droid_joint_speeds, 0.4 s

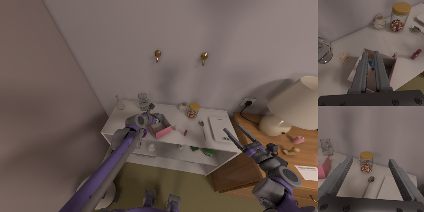R joints 46 4 134 94 74 88, 410 -322 246, 89 46 -7, 46 -89 -5, 80. L joints -1 -10 114 35 35 136, 474 93 193, 74 -33 -59, -41 -91 0, 12. Torso joints 266. Camera 38 14 743, 68 12 -72, 18 -98 0

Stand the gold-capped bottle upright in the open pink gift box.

[0.00, 0.00, 0.00, 0.00, 0.00, 0.00, 0.00, 0.00, 0.09, 0.16, 0.00, 0.00, 0.00, 0.90, 0.000]
